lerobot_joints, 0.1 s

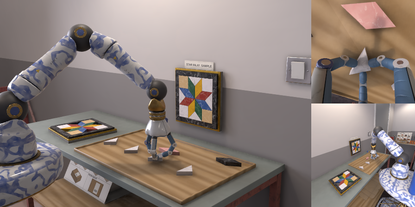R joints 5 45 -37 97 34 49 35, 481 -253 24, 0 0 -100, -2 -100 0, 27, tips 0 -22 132, 19 11 132, -19 11 133. Torso joints 538. Base. Camera -325 -1110 491, 67 71 -22, 73 -69 -2
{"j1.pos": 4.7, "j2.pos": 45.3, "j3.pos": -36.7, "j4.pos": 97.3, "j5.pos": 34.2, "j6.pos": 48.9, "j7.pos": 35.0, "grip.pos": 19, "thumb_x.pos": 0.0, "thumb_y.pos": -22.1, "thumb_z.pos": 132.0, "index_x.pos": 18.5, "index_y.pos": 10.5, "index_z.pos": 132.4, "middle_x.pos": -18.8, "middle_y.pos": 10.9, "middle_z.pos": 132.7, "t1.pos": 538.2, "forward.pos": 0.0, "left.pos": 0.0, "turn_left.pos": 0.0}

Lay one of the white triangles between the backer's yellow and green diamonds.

{"j1.pos": 4.0, "j2.pos": 43.4, "j3.pos": -37.9, "j4.pos": 96.9, "j5.pos": 32.9, "j6.pos": 51.0, "j7.pos": 36.0, "grip.pos": 9, "thumb_x.pos": 0.0, "thumb_y.pos": -18.3, "thumb_z.pos": 130.1, "index_x.pos": 12.5, "index_y.pos": 7.6, "index_z.pos": 128.4, "middle_x.pos": -11.9, "middle_y.pos": 6.9, "middle_z.pos": 128.7, "t1.pos": 538.2, "forward.pos": -0.1, "left.pos": -0.1, "turn_left.pos": 0.0}
